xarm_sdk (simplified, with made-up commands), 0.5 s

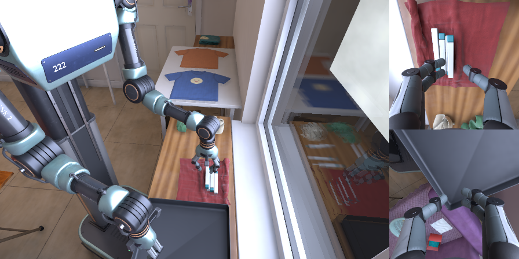R 425 -214 117, 0 0 -100, 100 -2 0, 26, tips 0 -22 145, 12 21 147, -12 21 147. L 444 179 88, 0 0 -100, -93 -37 0, 33, tips 0 26 145, 12 -24 147, -12 -25 147. Base. Camera 675 -385 846, -34 67 -66, 89 46 1
right.set_servo_cartesian([425.1, -214.1, 116.9, -179.8, -0.1, 88.7])
right.set_gripper_position(173)
right.move_thumb(0.0, -21.8, 145.4)
right.move_index(11.5, 21.0, 146.5)
right.move_middle(-11.5, 21.1, 146.6)
left.set_servo_cartesian([444.1, 178.5, 88.4, -179.7, 0.2, -68.1])
left.set_gripper_position(226)
left.move_thumb(0.0, 26.1, 145.4)
left.move_index(11.5, -24.4, 146.6)
left.move_middle(-11.5, -24.6, 146.6)
base.move(0.0, 0.0, 0.0)

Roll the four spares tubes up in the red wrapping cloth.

right.set_servo_cartesian([425.1, -214.4, 116.8, -179.8, -0.2, 88.7])
right.set_gripper_position(175)
right.move_thumb(0.0, -22.0, 145.9)
right.move_index(11.5, 21.4, 146.6)
right.move_middle(-11.5, 21.5, 146.7)
left.set_servo_cartesian([450.0, 183.8, 52.2, -179.9, 0.3, -65.8])
left.set_gripper_position(179)
left.move_thumb(0.0, 23.1, 144.9)
left.move_index(11.5, -21.7, 146.1)
left.move_middle(-11.5, -22.1, 146.1)
